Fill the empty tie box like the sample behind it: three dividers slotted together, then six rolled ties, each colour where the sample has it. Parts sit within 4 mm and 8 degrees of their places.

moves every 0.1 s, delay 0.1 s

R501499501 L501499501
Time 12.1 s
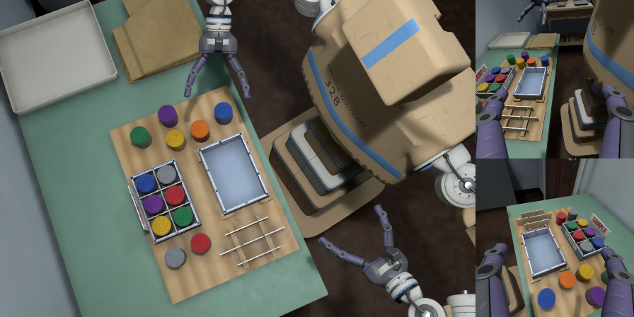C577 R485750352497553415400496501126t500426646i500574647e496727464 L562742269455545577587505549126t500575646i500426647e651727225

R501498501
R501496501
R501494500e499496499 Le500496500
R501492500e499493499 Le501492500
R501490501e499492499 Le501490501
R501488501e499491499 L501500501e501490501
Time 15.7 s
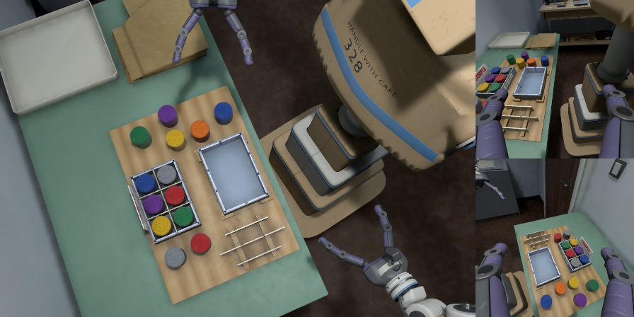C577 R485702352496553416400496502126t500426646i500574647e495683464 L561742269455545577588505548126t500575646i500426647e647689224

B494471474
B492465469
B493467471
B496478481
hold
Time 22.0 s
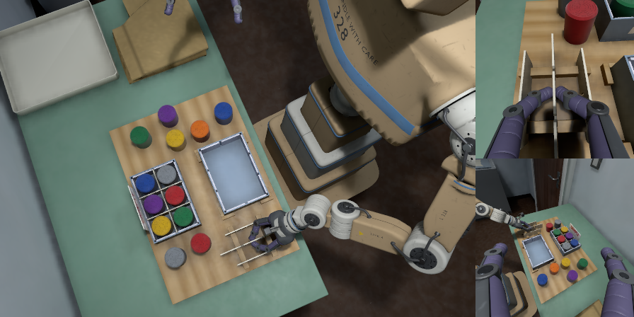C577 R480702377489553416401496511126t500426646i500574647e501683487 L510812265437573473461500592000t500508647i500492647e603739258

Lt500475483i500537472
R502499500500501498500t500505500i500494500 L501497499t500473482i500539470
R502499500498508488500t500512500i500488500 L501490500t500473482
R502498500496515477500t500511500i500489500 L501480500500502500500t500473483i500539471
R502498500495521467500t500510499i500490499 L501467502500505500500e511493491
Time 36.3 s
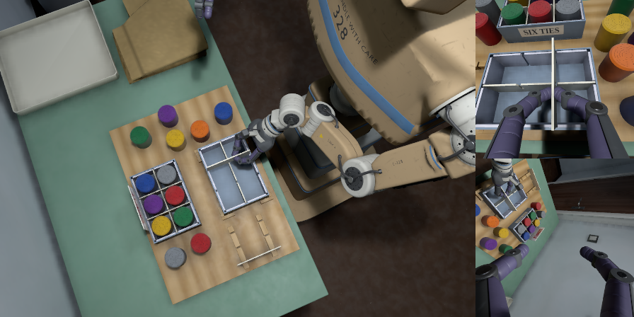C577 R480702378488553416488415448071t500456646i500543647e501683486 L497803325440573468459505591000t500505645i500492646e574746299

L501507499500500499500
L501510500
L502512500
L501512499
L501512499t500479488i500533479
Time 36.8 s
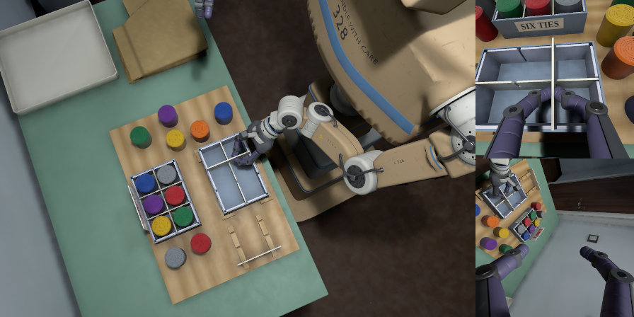C577 R480702378488553416488415448071t500456646i500543647e501683486 L497808325441574468459506591000t500505645i500492646e576747302

L502507500t500492497i500512495
L502504500t500501500i500499500
Lt500503500i500497500
Lt500505499i500496499
Lt500509499i500493499
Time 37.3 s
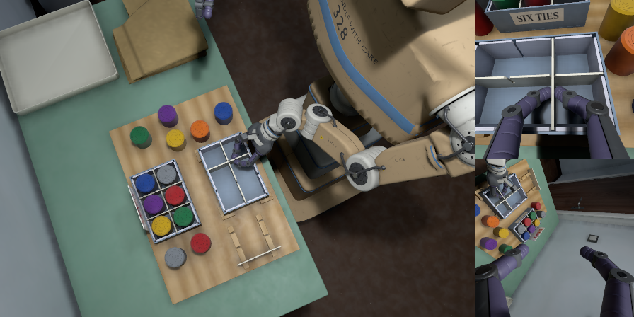C577 R480702378488553416488415448071t500456646i500543647e501683486 L497812325440574468459506591002t500508646i500489647e577748303

Lt500508500i500494500
Lt500505501i500497501
hold
hold
hold
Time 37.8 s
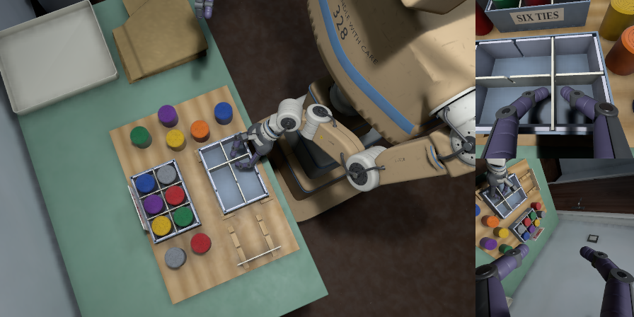C577 R480702378488553416488415448071t500456646i500543647e501683486 L497812325440574468459506591016t500516646i500484647e577748303

L501497499
L501490499
L502481498e493496489
L506474488e493495475
L510472474
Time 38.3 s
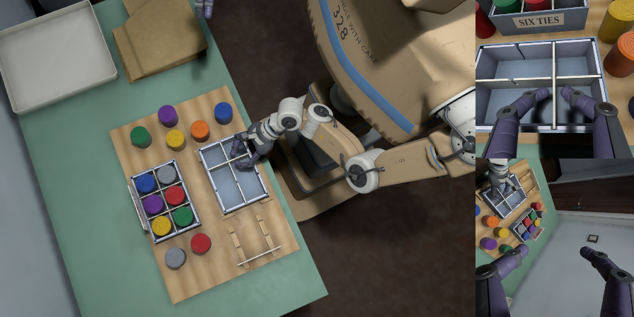C577 R480702378488553416488415448071t500456646i500543647e501683486 L497807324440574468459506591015t500516646i500484647e575746297

L515482460501501500500
L519493450
L520499447501500501500e531499456
L520500447e537497459
L520500448501500501500e543496464
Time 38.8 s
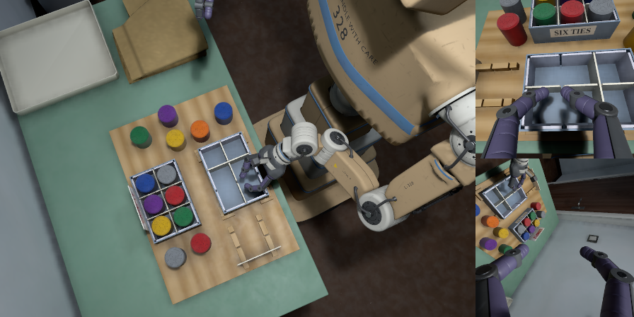C577 R481702377488553416488415448071t500456646i500543647e501683487 L506801301440574470460504591015t500516646i500484647e589745273

L520500447e547493467
L520500448501501501500e544489470
L520500447e542484471
L520500449502501501500e535481474
L519500451e529479475
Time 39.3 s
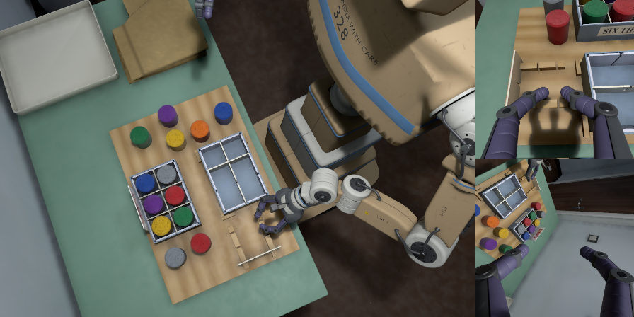C577 R480702377488553416488415448071t500456646i500543647e501682487 L517801272439574472460502592015t500516646i500484647e612738257

L515500462
L511500475
L506499488
hold
hold
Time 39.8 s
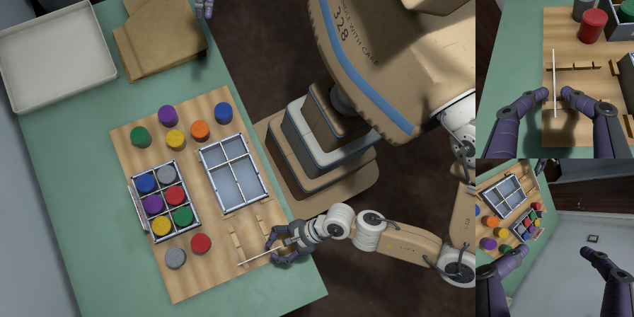C577 R481702377488553416488415448071t500456646i500543647e501683487 L522802258438574473461500592015t500516646i500484647e618733252

hold
L499505499
L497512498501500500500
L496517498
L496518498t500495500i500506500
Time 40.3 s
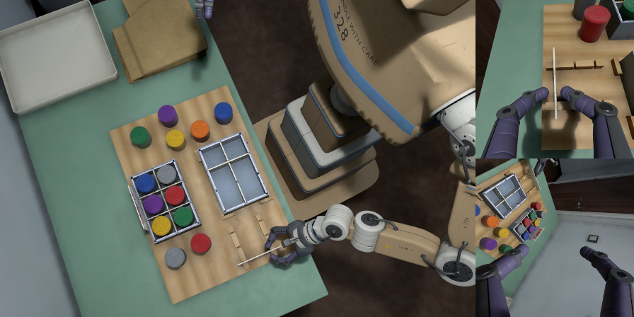C577 R481702377488553416488415448071t500456646i500543647e501683487 L521806257438574474461500592015t500516646i500484647e616735254

L497516498
L498512499t500495500i500507499
L500506500t500495500i500507499
L501501500t500495500i500506500
Lt500495500
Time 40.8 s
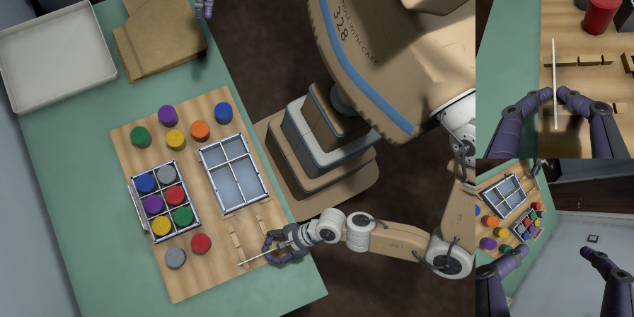C577 R480702377488553416488415448071t500456646i500543647e501683487 L520813257438574474461500592001t500510646i500492647e614737256

Lt500490495i500515492
Lt500479487i500531479
Lt500472480i500541467
L501498500t500473482i500539470
L501492500t500472482i500540470
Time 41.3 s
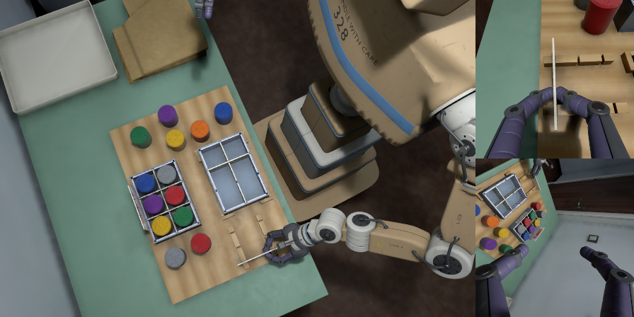C577 R480702377488553416488415448071t500456646i500543647e501683487 L520813256438574474461500592000t500507645i500494646e614737256

L501483500
L501470501e502488488
L500462504
L496466517
L491477532499499501500
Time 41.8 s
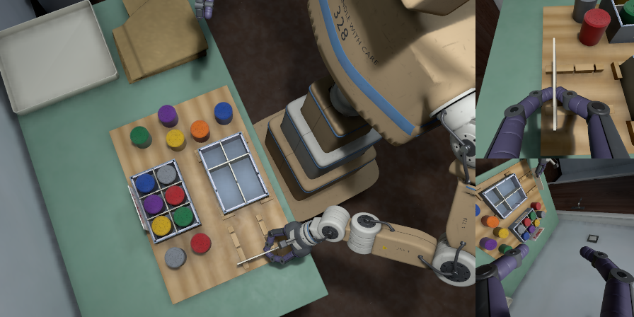C577 R481702377488553416488415448071t500456646i500543647e501683487 L519799258438574474461500592000t500507645i500494646e615733252

L488489542e479516516
L488498546499500501500e471517519
L487501548498500501500e464516522
L487501547498499501500e459514525
L487501548e455511528
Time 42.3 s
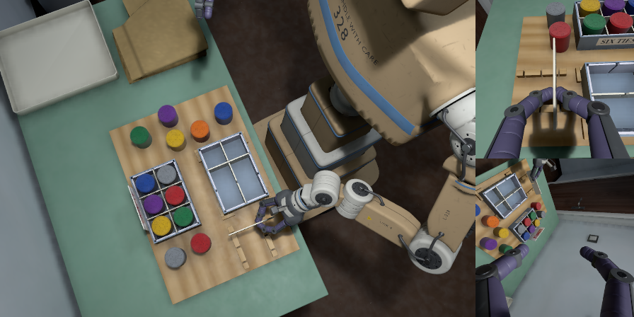C577 R480702377488553416488415448071t500456646i500543647e501683487 L512796281438573472460501592000t500507645i500494646e600741262

L488501547499499502500
L489500545499499502500
L489500543499499501500
L492500532
L496499520e484500518
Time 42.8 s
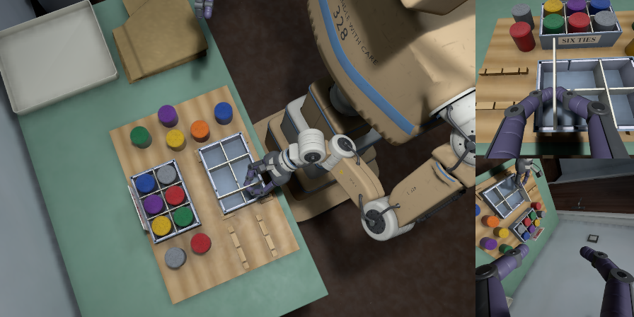C577 R480702378488553416488415448071t500456646i500543647e501683487 L504797305436571470459502591000t500507645i500494646e580745279

L500499509e491498508
L501499502500500501500
hold
hold
hold
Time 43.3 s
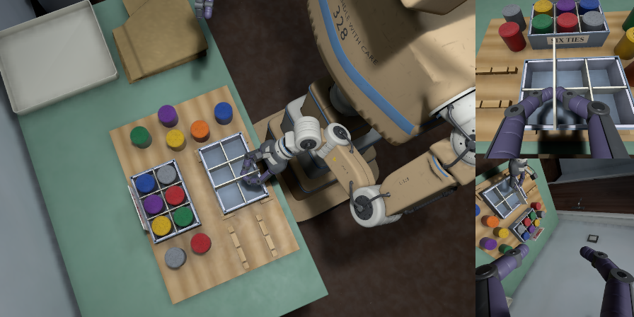C577 R480702377488553416488415448071t500456646i500543647e501683486 L504797309436571469459502591000t500507645i500494646e578744281

hold
L501502500
L501506500
L502508500
L502508501
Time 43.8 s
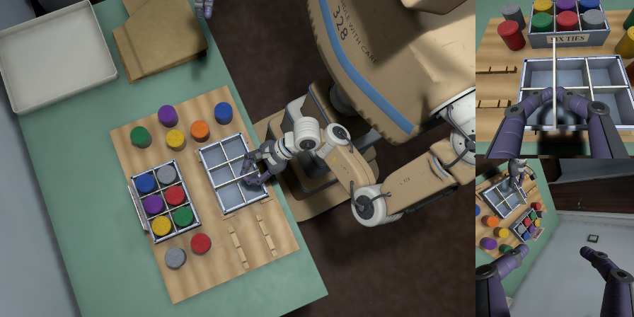C577 R480702378488553416488415448071t500456646i500543647e501683486 L503799309436571469459502591000t500507645i500494646e580746282

L503506500t500473483i500540469
L504504501500500500500
L503502500500500498500
L500501499501500496500
L499500499502500497500
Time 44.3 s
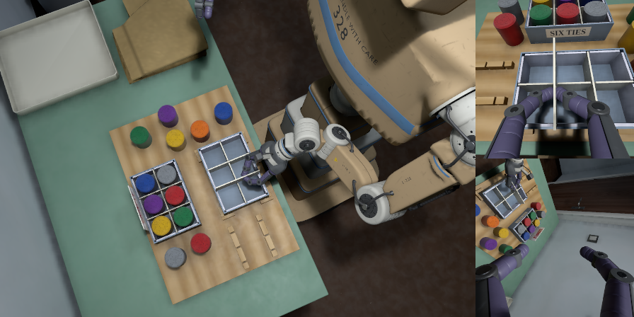C577 R480702378488553416488415448071t500456646i500543647e501683486 L504803309438572469459503591000t500507645i500494646e582747283

L500499499501500499500
hold
hold
L501502500
L502506499500500499500
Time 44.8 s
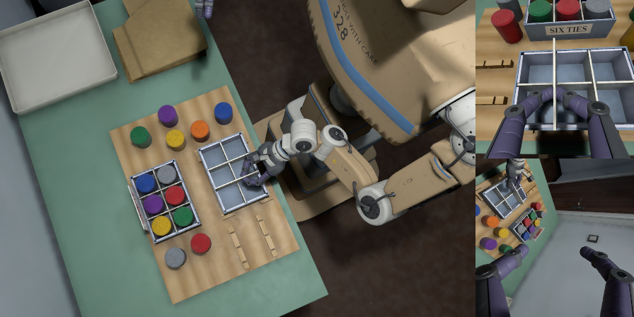C577 R480702378488553416488415448071t500456646i500543647e501683486 L503803309439574470459503591000t500507645i500494646e583747284

L502510499
L501512500
L502512500
L501511500t500479488i500532478
L502508500t500493497i500512495
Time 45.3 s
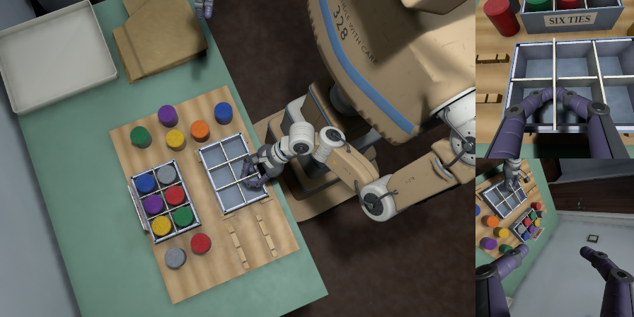C577 R480702378488553416488415448071t500456646i500543647e501683486 L504810309440574470459503591000t500507645i500494646e585749287

L502504500t500501500i500499500
Lt500503500i500497500
Lt500504499i500496499
L501499499t500508500i500492500
Lt500506500
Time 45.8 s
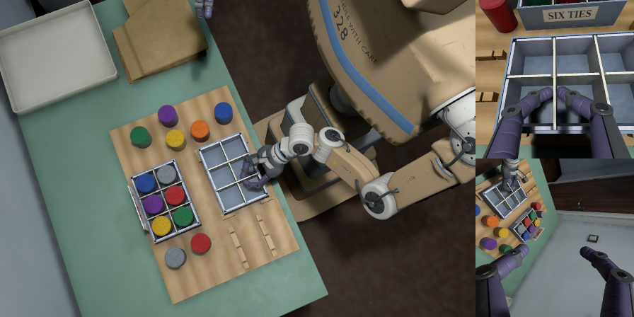C577 R480702378488553416488415448071t500456646i500543647e501683486 L504812309440574470459503591007t500513645i500489646e586749287

Lt500503501
L502493500i500498500e496497496
L501485500e494496492
L498474496e491494488
L494464491500500501500t500503500i500498500e489490483
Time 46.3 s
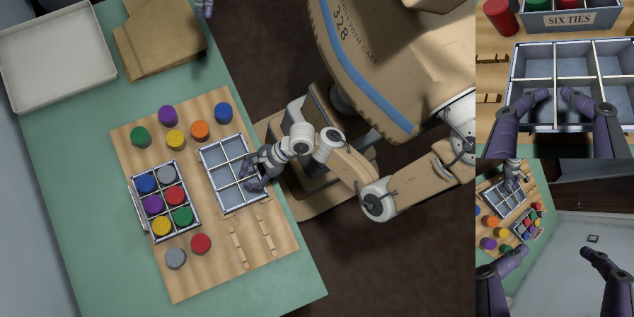C577 R480702378488553416488415448071t500456646i500543647e501683486 L503806309440574470459503591015t500516646i500484647e584748284

L485466480500501502500t500515500i500486500e496492482
L475477470500502502500t500526500i500475500e507498487
L470485462500502502500t500523500i500476500e511502492
L469486461500502502500e508501496
L469486461500503503500e502500498
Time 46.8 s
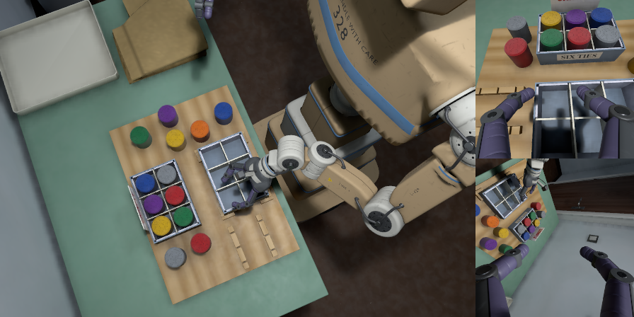C577 R480702377488553416488415448071t500456646i500543647e501683487 L490794293437572472461502592066t500542646i500460647e585746278

L470487462500503503500e496498499
L469487461500502503500t500501500e490496499
L469486461500502503500i500499500e485493498
L469486461500503503500e481490497
L469486461500503503500e477486495
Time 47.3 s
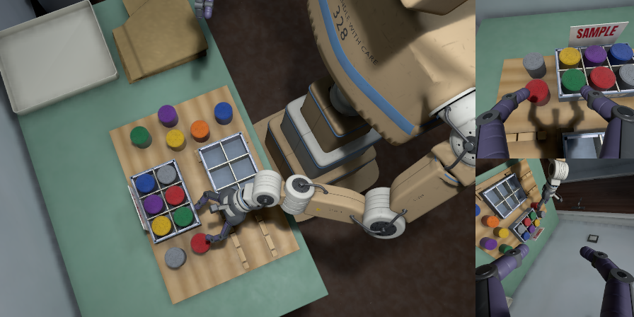C577 R480702377488553416488415448071t500456646i500543647e501682487 L472787272432569474466501594070t500544646i500457647e580743276

L470486463500502502500e474483494
L472487465500502502500e472480494
L478489471500502502500
L486491480
L493494488
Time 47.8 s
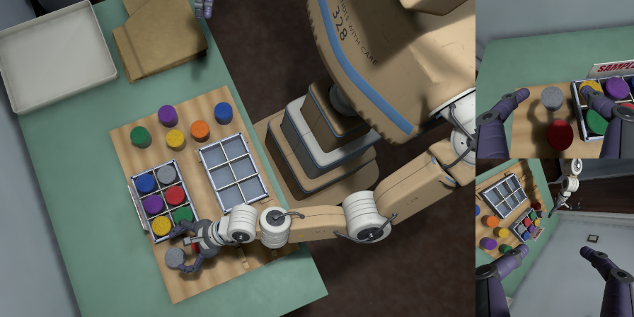C577 R480702377488553416488415448071t500456646i500543647e501682487 L458782255430567477469500595070t500544646i500457647e568734273

L499497497500500501500
hold
hold
hold
R502502499e498504498 L501502500e498505507
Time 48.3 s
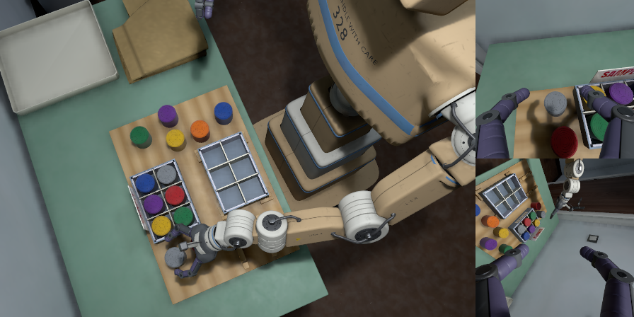C577 R480702377488553416488415448071t500456646i500543647e501682487 L458781254429567477469500595070t500544646i500457647e567734273

R502509499e497512498 L501509500e497517517
R502517500e497522497 L502517500e497526523
R502524500e498527498 L502523500e495528524
R502526500e499527499 L502526499e494525522
R502521500e498525498 L502523499e494522518
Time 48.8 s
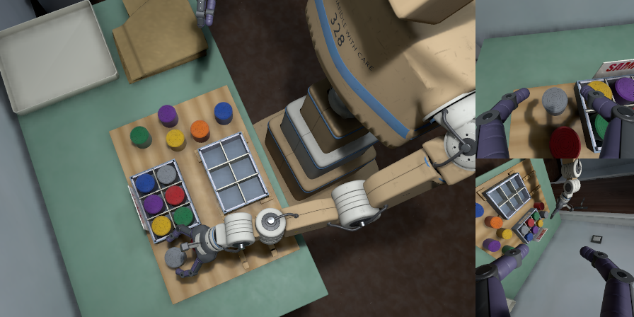C577 R480712377488553416488415448071t500456646i500543647e501692487 L458792254429567477469500595070t500544646i500457647e565746284

R502518500e497524497 L502518499e494521516
R502515499e495524496 L502514500e494520516
R502510499e493523495 L502509500e493517516
L501502500e494506511
Le496498504
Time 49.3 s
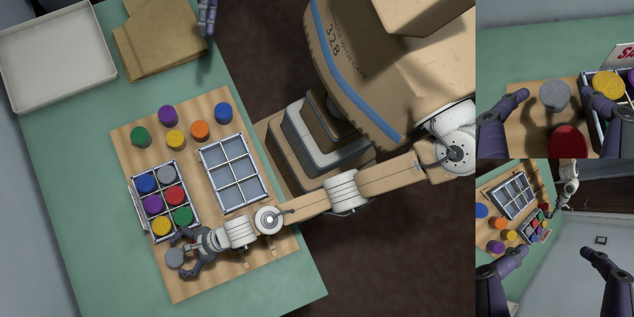C577 R480720377488553416488415448071t500456646i500543647e500703486 L458799254429567477469500595070t500544646i500457647e563756292

hold
hold
hold
R500499499500501499500
R492499496497504495500
R477501490493511488500
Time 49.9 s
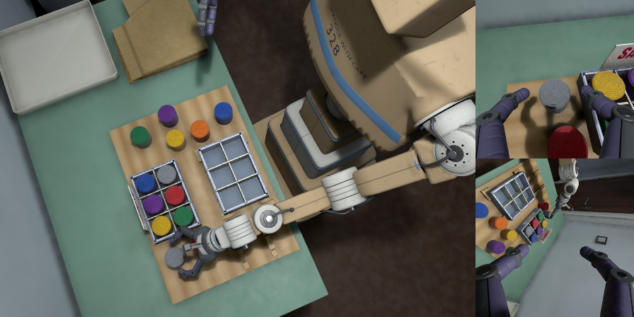C577 R480719377488553416486415449071t500456646i500543647e499703485 L458799254429567477469500595070t500544646i500457647e563755292

R461507484490519479500e481529479
R447519480488526471500e478540471
R440538479488531464500e482546467
R442561481491535458500e488551463
R453583484495537456500e495554459
